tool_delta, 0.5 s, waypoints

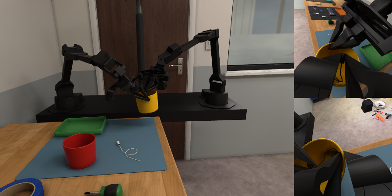R -7 206 709, 70 71 0, 2 -2 -100, 5. L -11 183 762, -41 57 -71, -86 3 52, 8. Camera 343, -1 27 96, 100 3 0

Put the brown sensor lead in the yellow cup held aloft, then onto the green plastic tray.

R500500500500500500495 L488500524502464500495
